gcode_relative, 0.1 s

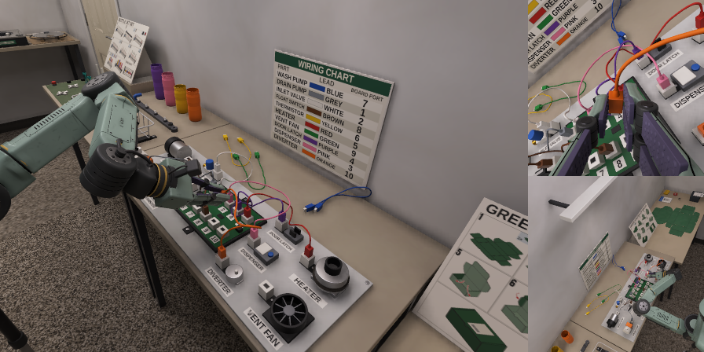R 638 -299 1019, 81 -4 -58, -39 -78 -49, 15. Base. Camera 341 -770 1450, 56 60 -57, 74 -67 3

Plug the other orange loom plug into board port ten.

G91 G1 X-0.5 Y0.3 Z-4.9 A-3.6 B-1.1 C1.8 S0.2
